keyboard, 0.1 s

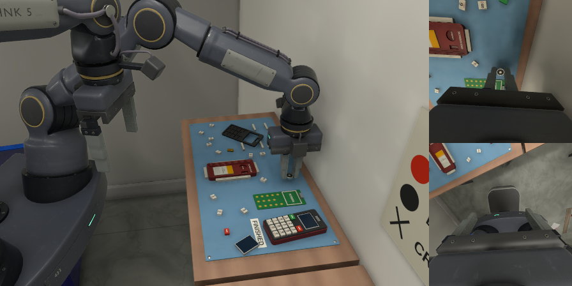R -176 316 470, 0 100 0, -17 0 -99, 110. L 166 505 610, 0 100 0, 100 0 9, 18. Base. Camera 533, -2 56 83, 100 3 0

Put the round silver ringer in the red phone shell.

L> a24 r5 w12 x10
